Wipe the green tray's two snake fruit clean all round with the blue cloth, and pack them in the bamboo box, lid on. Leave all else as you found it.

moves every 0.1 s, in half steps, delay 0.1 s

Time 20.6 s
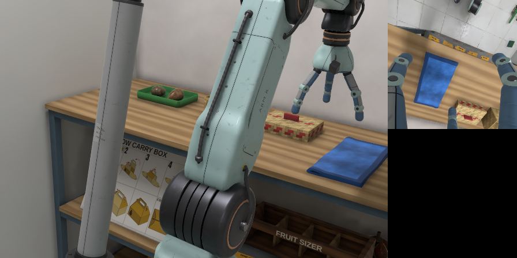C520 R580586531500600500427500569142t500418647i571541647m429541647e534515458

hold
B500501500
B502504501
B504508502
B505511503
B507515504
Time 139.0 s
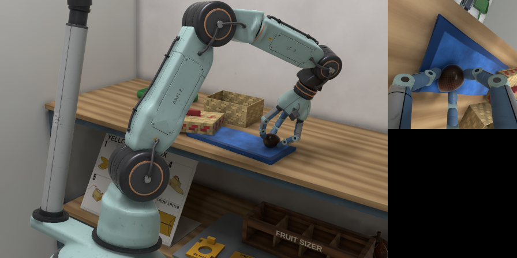C520 R557622578458590513434459563043t500470646i524515646m475515646e507540538

R440486520532508478500
R430498520542510470500
R426502519546510468500
R428504519546510470500
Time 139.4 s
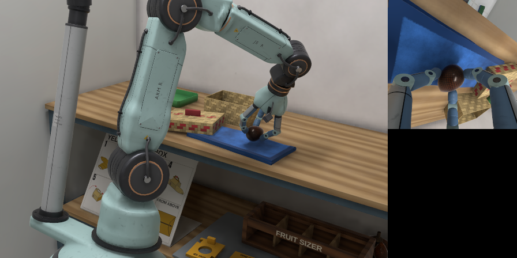C520 R543621584477588542429456555043t500470646i524515646m475515646e483531528

R430504520546510470500i491490496m509492497
R440504518540510474500
R454504512530508482500
R472504508518504488500
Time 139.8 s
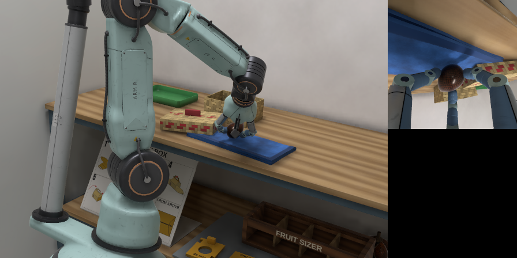C520 R530622588497574568424454546043t500469646i525514646m476515646e463530519

R488502504
R498500500502500500500
hold
R500500500
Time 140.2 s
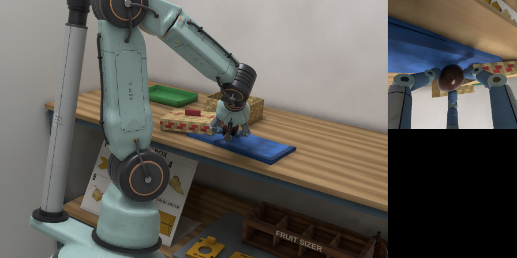C520 R529622589499571570423454545043t500469646i525514646m476515646e461530518

R502506500
R508516496
R516518490498500502500i491490496m507492496
R526510484496498504500
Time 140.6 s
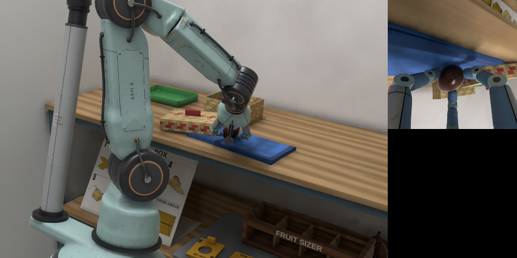C520 R530624588498572570424454545043t500469646i525514646m476514646e464530520

R528502486490496506500
R524498496480494512500
R520498504474494516500
R518498506470494518500
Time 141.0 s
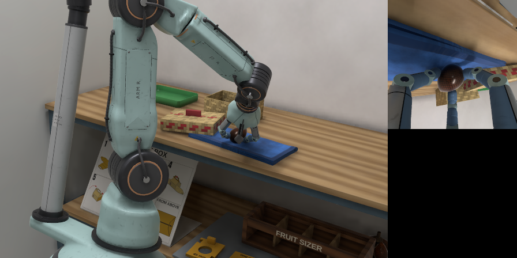C520 R535625586489580559426454549043t500469646i525514646m475514646e472530524

R514498506470492518500
R514500508470492520500
R516502510470492520500
R516502510470492520500
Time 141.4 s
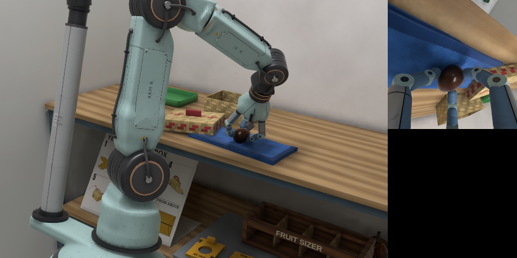C520 R538625587474589538429456555043t500469646i525514646m475514645e484531529

R514500508472492520500
R514500508472492520500i492490496m506492497
R514502508470492520500
R514504508470492520500
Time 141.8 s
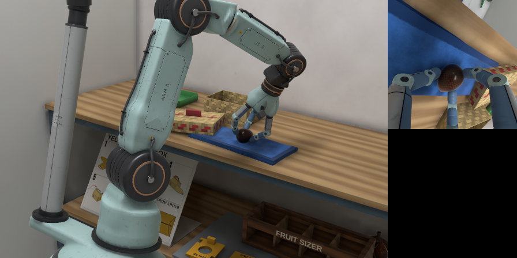C520 R541625588459590515432459561043t500469646i525514646m475514645e497536537

R514504508472492520500
R514504508472492522500
R512502508472492522500
R514502508472492522500
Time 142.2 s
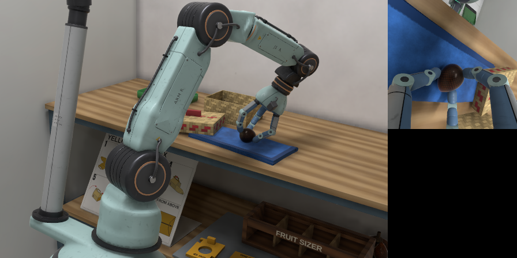C520 R543625589445583493435462566043t500469646i525514646m475514645e510545546

R514502504472492512500
R516502496476490496500
R516500490480490482500
R514500488484492474500m505492498
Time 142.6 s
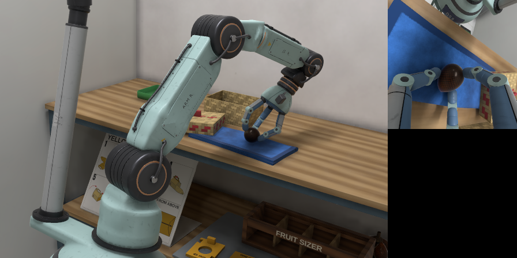C520 R547624588447581474430476567043t500469646i526513646m476514645e515550552

R512500488488492468500
R506500490490492466500
R502500492492492464500
R504500492492492464500
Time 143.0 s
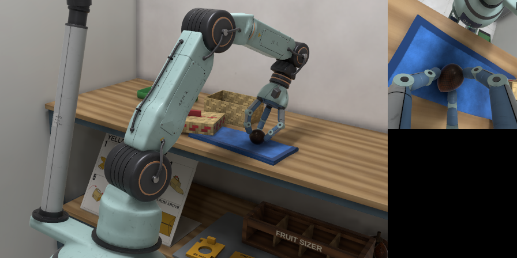C520 R550625585471589465423500564043t500469646i525513646m475514646e507545550

R502500490492492464500
R502500492490492466500
R502500492490492466500
R504502492490492466500
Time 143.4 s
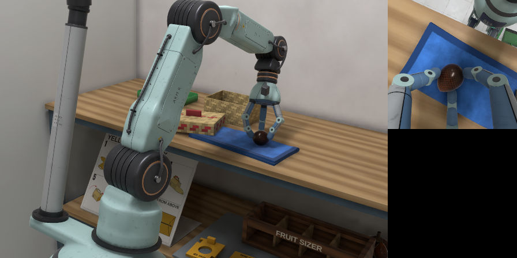C520 R551625583497591458423525558043t500469646i525513646m475514646e500541547

R502500490490492464500m505492498
R502500492490492464500
R502502492490492466500
R504504490490492466500
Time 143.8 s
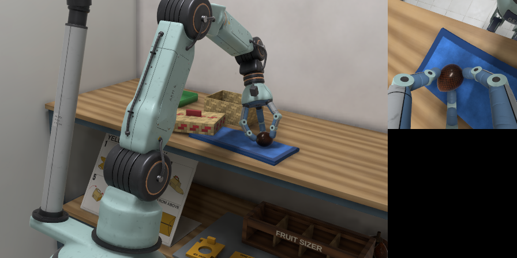C520 R553625581524584452429549551043t500469646i525513646m474513646e494538544

R504504490490492466500t500513495i493491496m506492497
R504504490490492466500
R504506490490492466500
R504506490490492464500
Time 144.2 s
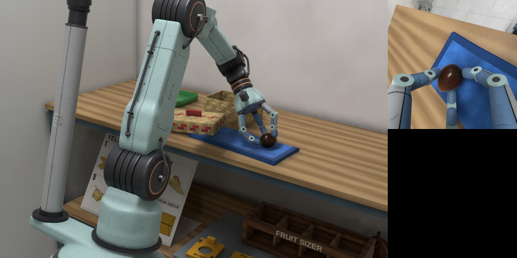C520 R554625579548571449442570543043t500469646i525513646m474513646e492537544

R504506492490494468500
R504506492490494474500
R502504494494496482500
R500502498498498492500t500512497i487494496m514494495
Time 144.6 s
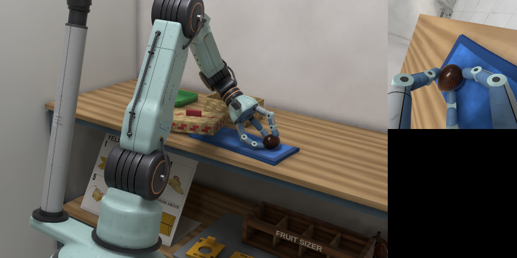C520 R556626577563557447456582536043t500469646i525513646m474513646e491538546

hold
hold
hold
Rt500509497i490493496m511494496
Rt500499499i500499499m501499499
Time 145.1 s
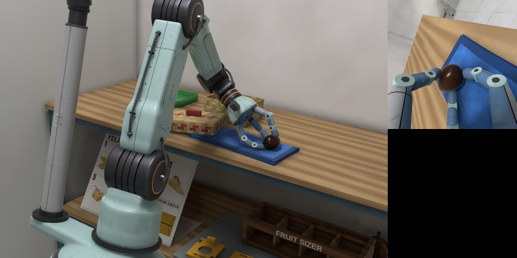C520 R556626577564556447456583535042t500470646i524514646m475515646e491538546

Rt500488500i512506500m489506500
Rt500485500i516509500m485508500
Rt500486500i516509500m484509500
Rt500493500m486508500
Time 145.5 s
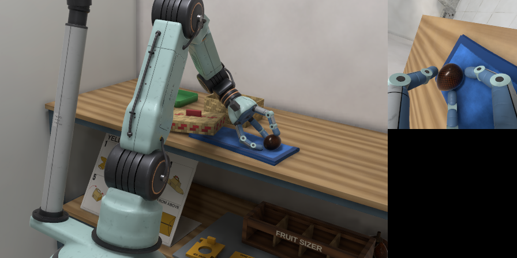C520 R556626577564556447456583535063t500458646i534519646m467519646e491538546

Ri508505500m489507500
Ri507505500m490507500
R494488506504500504500i506505501m491507500
R484466514512500514500i505505501
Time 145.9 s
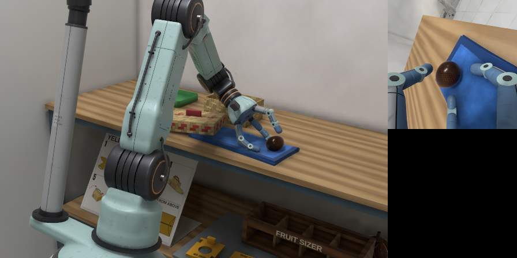C520 R555626577564557447456582536076t500454646i540522646m460522646e491537545

R486458512520502528500m495505500
R500470502526504542500i498499500m503499500
R514484496530504550500i496497500m506496501
R518490494532504552500
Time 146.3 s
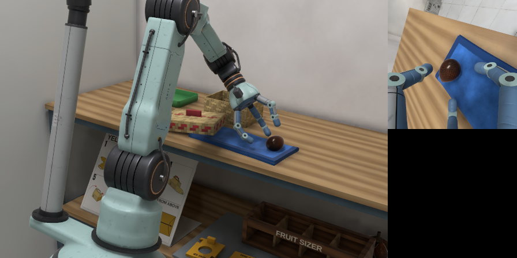C520 R554619579546578457439563548083t500454646i543525647m455527646e488534535

R518492492534506552500m504497500
R520492492534506552500
R520492492532504552500
R520496492532504552500
